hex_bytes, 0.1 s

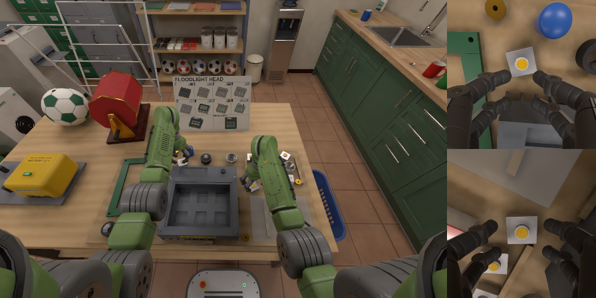R 135 722 377, 0 100 0, -90 0 -43, 52, tips 18 -34 147, 18 34 147, -18 34 147, -18 -34 147. L -205 692 491, 0 100 0, 100 0 6, 24, tips 18 20 147, 18 -20 147, -18 -20 147, -18 20 147. Base. Head 0 52. Camera 780, 0 79 62, 100 0 0

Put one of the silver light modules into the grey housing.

80180185D8188138119668008008008008008008008008008008008007F980278D800806799C848008177FD8007DE7FF8007DE7FF8008227FF800800800800800
